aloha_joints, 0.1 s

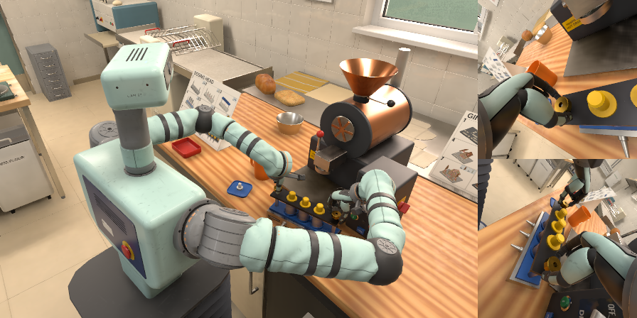R joints 56 63 -55 83 132 -75 -38, 504 -250 127, 0 0 -100, 17 99 0, 16, tips 15 19 104, 13 60 106, 5 37 54. L joints 90 14 -86 82 101 -122 170, 476 -32 128, 0 0 -100, -76 -65 0, 16, tips 14 -20 105, 13 -61 105, 5 -37 54. Torso joints 346. Base. Camera -247 -559 870, 58 58 -57, 70 -71 -1
[1.565, 0.247, -1.507, 1.432, 1.768, -2.137, 2.964, 0.19, 0.014, -0.020, 0.105, 0.013, -0.061, 0.105, 0.005, -0.037, 0.054, 0.984, 1.093, -0.963, 1.441, 2.311, -1.318, -0.668, 0.20, 0.015, 0.019, 0.104, 0.013, 0.060, 0.106, 0.005, 0.037, 0.054, 0.346, 0.000, 0.000, 0.000]

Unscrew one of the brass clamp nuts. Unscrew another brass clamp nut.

[1.481, 0.350, -1.445, 1.598, 1.505, -1.984, 2.601, 0.23, 0.014, -0.018, 0.105, 0.013, -0.064, 0.105, 0.005, -0.037, 0.053, 0.967, 1.190, -1.012, 1.627, 2.030, -1.031, -0.288, 0.24, 0.015, 0.017, 0.104, 0.014, 0.063, 0.106, 0.005, 0.037, 0.054, 0.346, 0.000, 0.000, 0.000]
